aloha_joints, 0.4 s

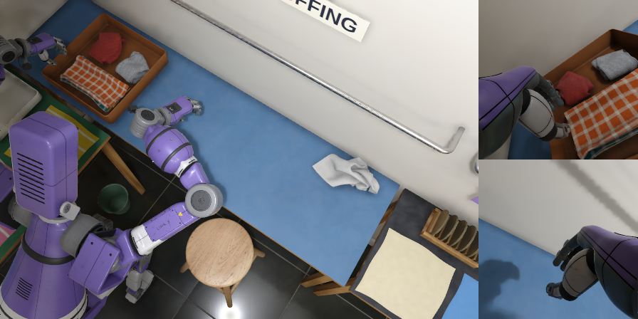R joints 147 37 -89 111 54 -95 86, 613 -124 946, 26 -9 -96, 92 -28 28, 30, tips 15 24 124, 21 70 125, 4 70 125, -12 70 122. L joints 125 78 -63 95 83 -69 12, 584 416 928, 14 -2 -99, -99 9 -14, 30, tips 15 -24 124, 21 -70 125, 4 -69 125, -13 -70 122. Torso joints 217. Base. Camera 156 -570 2126, 31 16 -93, 49 -87 1
[2.183, 1.370, -1.104, 1.664, 1.444, -1.199, 0.207, 0.32, 0.015, -0.024, 0.124, 0.021, -0.070, 0.125, 0.004, -0.069, 0.125, -0.013, -0.070, 0.122, 2.563, 0.652, -1.562, 1.932, 0.946, -1.653, 1.497, 0.32, 0.015, 0.024, 0.124, 0.021, 0.070, 0.125, 0.004, 0.070, 0.125, -0.012, 0.070, 0.122, 0.217, 0.000, 0.000, 0.000]

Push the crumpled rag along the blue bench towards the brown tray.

[2.187, 1.368, -1.101, 1.663, 1.444, -1.204, 0.207, 0.32, 0.015, -0.024, 0.124, 0.021, -0.070, 0.125, 0.004, -0.069, 0.125, -0.013, -0.070, 0.122, 2.558, 0.858, -1.602, 1.960, 0.876, -1.596, 1.445, 0.31, 0.015, 0.024, 0.124, 0.021, 0.070, 0.125, 0.004, 0.070, 0.125, -0.012, 0.070, 0.122, 0.216, 0.000, 0.000, 0.000]
